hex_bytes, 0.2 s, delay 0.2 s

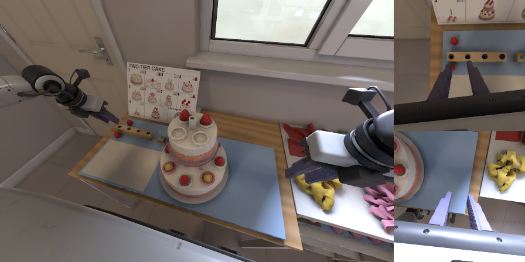R 264 329 138, 5 98 17, 96 0 -26, 36. L -380 405 422, 4 92 39, 99 1 -12, 36. Base. Camera 554, 0 75 66, 100 0 0

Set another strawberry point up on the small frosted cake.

800800800800800800B757957A991880E8207F4B89800800800
